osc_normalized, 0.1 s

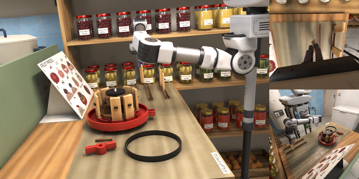R 619 -398 162, 4 -23 -97, -98 -22 2, 9. Base. Camera 669 1052 432, 0 -96 -27, -100 2 -8

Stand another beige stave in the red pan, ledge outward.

[0.053, 0.143, 0.018, 0.019, 0.007, 0.149, 1.00, 0.000, 0.000, 0.000]
